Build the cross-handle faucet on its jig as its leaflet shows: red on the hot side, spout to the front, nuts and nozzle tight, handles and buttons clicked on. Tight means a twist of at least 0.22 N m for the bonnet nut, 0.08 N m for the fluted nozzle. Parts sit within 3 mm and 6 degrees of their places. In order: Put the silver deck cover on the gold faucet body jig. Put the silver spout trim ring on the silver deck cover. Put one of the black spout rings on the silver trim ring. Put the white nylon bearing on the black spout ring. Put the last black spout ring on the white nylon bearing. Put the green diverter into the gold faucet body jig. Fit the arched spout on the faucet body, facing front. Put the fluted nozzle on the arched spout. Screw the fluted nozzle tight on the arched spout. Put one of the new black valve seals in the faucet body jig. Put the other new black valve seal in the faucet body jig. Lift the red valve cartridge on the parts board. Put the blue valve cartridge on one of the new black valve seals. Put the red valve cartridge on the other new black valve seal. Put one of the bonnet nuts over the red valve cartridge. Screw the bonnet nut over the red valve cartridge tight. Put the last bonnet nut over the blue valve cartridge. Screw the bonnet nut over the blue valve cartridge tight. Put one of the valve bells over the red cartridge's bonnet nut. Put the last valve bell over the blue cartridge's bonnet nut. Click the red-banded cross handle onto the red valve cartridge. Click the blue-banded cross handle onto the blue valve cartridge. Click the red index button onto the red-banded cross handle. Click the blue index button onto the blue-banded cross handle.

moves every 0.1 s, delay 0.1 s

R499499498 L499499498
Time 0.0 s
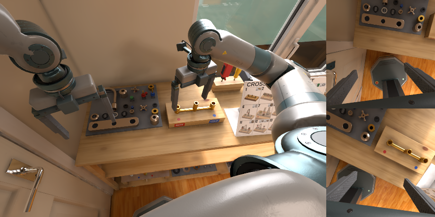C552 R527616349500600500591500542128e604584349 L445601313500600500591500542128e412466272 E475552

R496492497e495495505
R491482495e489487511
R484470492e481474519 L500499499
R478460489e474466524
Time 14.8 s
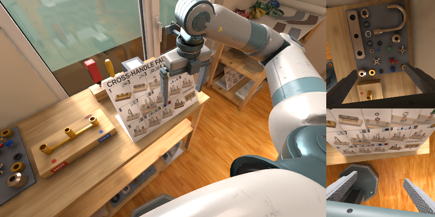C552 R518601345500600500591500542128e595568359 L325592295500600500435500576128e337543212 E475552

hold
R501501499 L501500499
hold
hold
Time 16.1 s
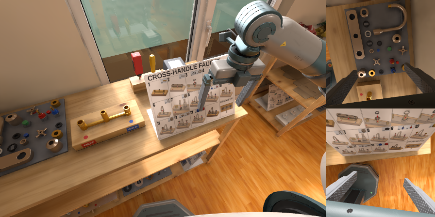C551 R557600331500600500600500507128e633567317 L358591353500600500466500594128e340542271 E495551

E652491
E637492
E611494
E577496
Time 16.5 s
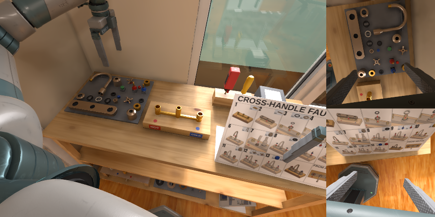C549 R604601278500600500585500447128e657568221 L457592413500600500528500596128e394543358 E532549

hold
hold
hold
hold
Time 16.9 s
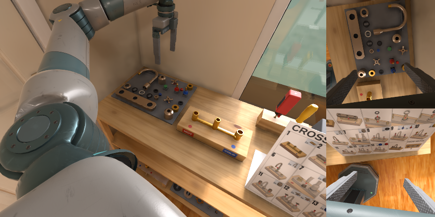C548 R612601249500600500568500427128e649568181 L505592418500600500552500585128e430543381 E547548

hold
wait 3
Le502493500
Le501486499
Le500481498
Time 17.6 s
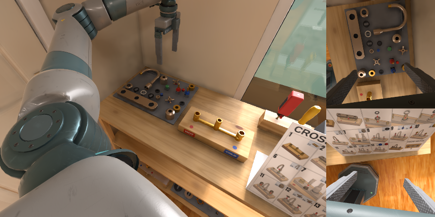C548 R612601248500600500567500426128e649568180 L506592418500600500553500585128e431543381 E547548

Le501479498
Le499480497
Le502480498
Le500481497
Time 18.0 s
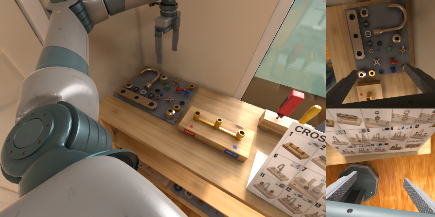C548 R612601248500600500567500426128e649568180 L506591418500600500553500585128e431536380 E547548

Le502480497
Le503479497
Le504479497
hold
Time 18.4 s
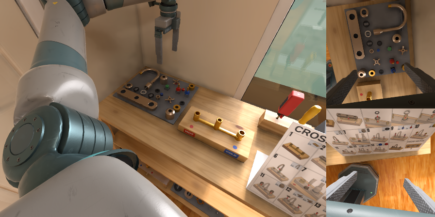C548 R612601248500600500567500426128e649568180 L507591418500600500553500585128e430530379 E547548

hold
hold
hold
hold
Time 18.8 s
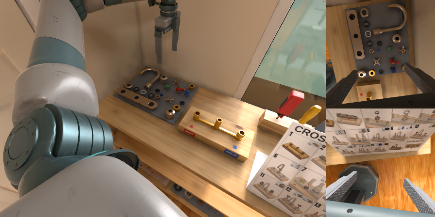C548 R612601248500600500567500426128e649568180 L506591418500600500553500585128e431527379 E547548

hold
Le504490499
Le504483497
Le506477496
Le506475495
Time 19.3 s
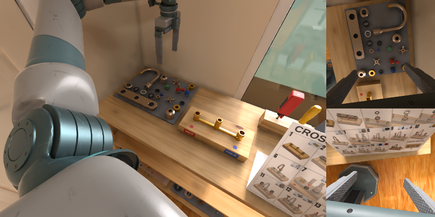C548 R612601248500600500567500426128e649568180 L507592418500600499553500585128e431525378 E547548

Le508475495
Le509473494
Le510473494
Le510475494
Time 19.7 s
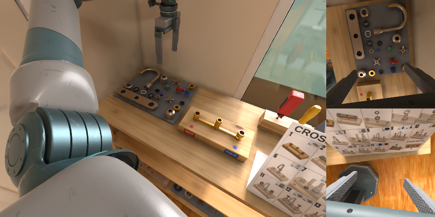C548 R612601248500600500567500426128e649568180 L507592418500600499553500585128e432517376 E547548

hold
hold
hold
hold
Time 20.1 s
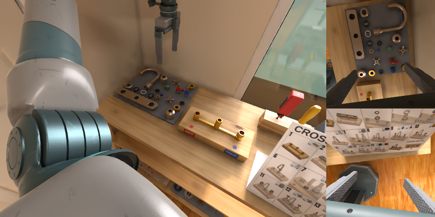C548 R612601248500600500567500426128e649568180 L507592418500600500553500585128e434511375 E547548

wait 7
R500497498
R500495498e500495500 Le504495501
R500491499e500492500 Le504493502
R499489499e500489500 Le504491502
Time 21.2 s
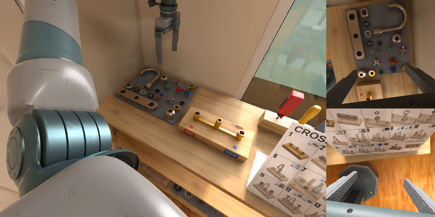C548 R613600248500600500567500426128e649568180 L506592418500600500553500585128e434511375 E547548

R499486499e500487501 Le504491503
R499483499e500484501 L500500499e503490504
R500480499e500481500 Le504489504
R500477499e500479500 Le504487505
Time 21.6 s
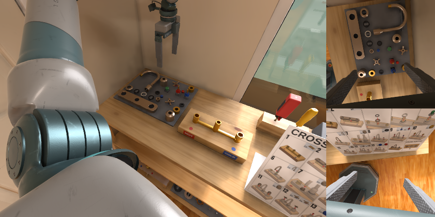C548 R612601248500600500567500426128e649568180 L506597418500600500553500585128e434513375 E547548

R500476498e500477500 L499500498e504486505
R500473498e500475501 Le504484505
R499472499e500474501 Le505484505
R499470499e500473502 Le505484505
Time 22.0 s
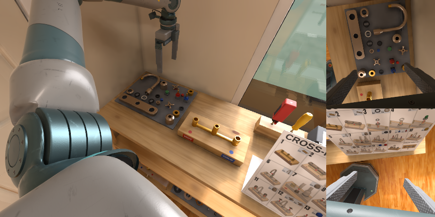C548 R612601248500600500567500426128e649569180 L506604418500600500553500585128e434516376 E547548

R499469499e500472502 Le506484506
R500469499e500471501 Le506483506
R500468499e500470501 Le507482506
R500469499e500470500 Le508481506
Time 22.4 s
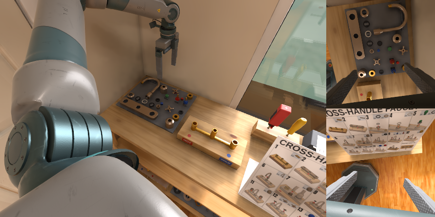C548 R612600248500600500567500426128e649567180 L506612418500600499553501585128e435519378 E547548

R499469498e500470500 Le509481506
R499470498e500470500 Le509481505
R499471498e500472501 Le509482505
R500473499e500474501 L500498499e509483505
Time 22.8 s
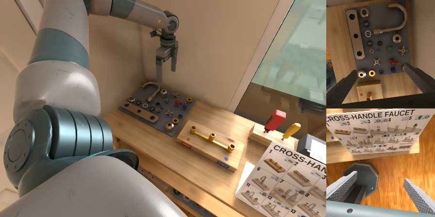C548 R612600248500600500567500426128e649568180 L506623418500600499553500585128e437523379 E547548

R500474499e500475500 Le509483505
R500476499e499477500 Le509484505
R500479499e500480500 Le508486504
R499482498e500483500 Le507489503
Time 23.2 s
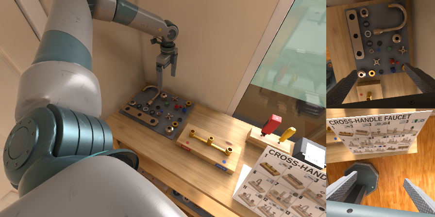C548 R612601248500600500567500426128e649569180 L506631418500600499553500585128e439527380 E547548

R499485498e500486501 L499498499e506492503
R499487498e500489501 Le505493502
R500490499e500492501
hold
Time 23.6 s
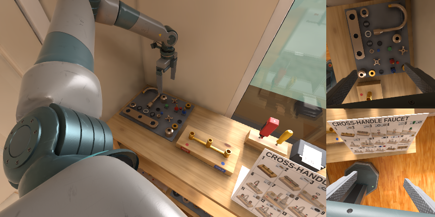C548 R612601248500600500567500426128e649568180 L506636418500600499553500585128e440528381 E547548

hold
hold
hold
L491509496e493513501
L481521494e481526500
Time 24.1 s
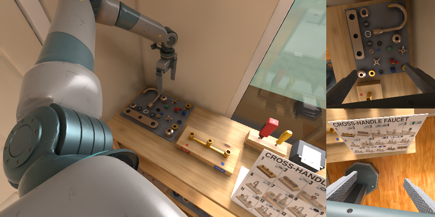C548 R612601248500600500567500426128e649568180 L506637418500600500553500585128e440528381 E547548

L468535492e468541498
L461544492e462548495
L456549491e461547492
Re500502501 L454551491e464545490
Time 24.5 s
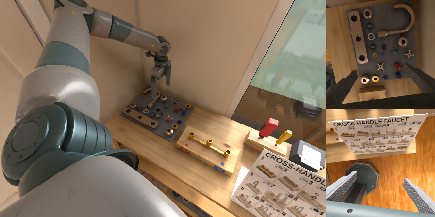C548 R612601248500600500567500426128e649568180 L497648416500600499553500585128e432538381 E547548

Re500501501 L454551491501500500500e467541488
L454551490501500500460e471534488
L454551490501500500460e477528489
L454551490501500500460e482519491
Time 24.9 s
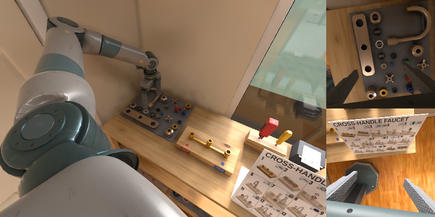C548 R612601248500600500567500426128e649568180 L483664413500600500553500585107e421551378 E547548

L455550490501500500470e486518492
L457549491e489518493
L463541492
L470533493
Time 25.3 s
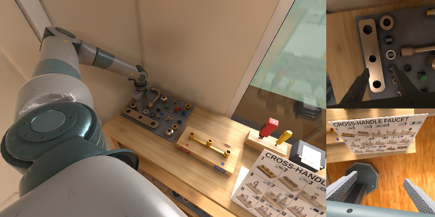C548 R613601248500600500567500426128e649568180 L470681411500600500553500585062e415558375 E547548

L481519495
L490509497
hold
hold
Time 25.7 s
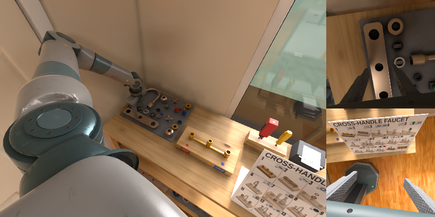C548 R613601248500600500567500426128e649568180 L463688410500600500553500585062e414561373 E547548

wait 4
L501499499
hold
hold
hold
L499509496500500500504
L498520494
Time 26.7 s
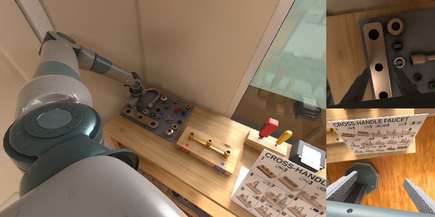C548 R613601248500600500567500426128e649568180 L464688410500600501553500585062e414561374 E547548

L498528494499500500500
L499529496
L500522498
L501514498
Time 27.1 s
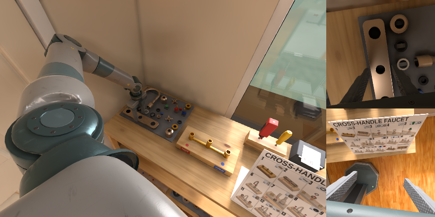C548 R613601248500600500567500426128e649568180 L463694409500600500553500585062e417564375 E547548

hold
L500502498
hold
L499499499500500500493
